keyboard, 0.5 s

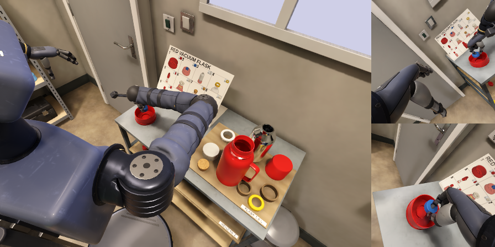R -199 730 688, 0 100 -1, 5 1 100, 1, tips 16 37 124, 16 60 125, 7 45 63, -10 43 56, -22 42 51. L -532 527 731, 19 97 17, -72 26 -65, 96, tips 15 12 123, 21 -106 124, 4 -106 125, -13 -107 122, -28 -104 102. Camera 817, 2 78 63, 100 -3 0

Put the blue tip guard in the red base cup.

R> f12 s1 x1 thumb -1 -4 1 index -1 3 1 middle 0 -1 4 ring 0 -1 2 little 0 -1 2
